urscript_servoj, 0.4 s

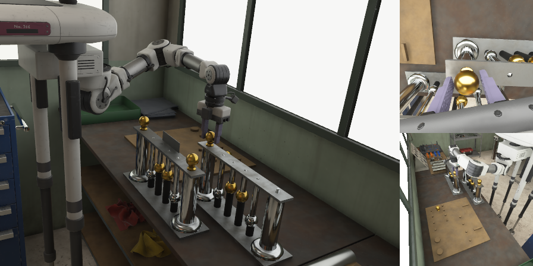R joints -22 109 82 117 70 88 -107, 562 -268 1061, 0 0 -100, 18 -98 0, 47. Torso joints 683. Base. Camera -270 -1229 1563, 59 72 -36, 79 -60 9
servoj([-0.3806, 1.9028, 1.4383, 2.0441, 1.2166, 1.5358, -1.8619])
rq_move(147)
set_torso([0.683])
set_base([0.000, 0.000, 0.0000])

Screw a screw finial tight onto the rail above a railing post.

servoj([-0.3802, 1.9015, 1.4405, 2.0447, 1.2186, 1.5344, -1.8610])
rq_move(239)
set_base([0.000, 0.000, 0.0001])
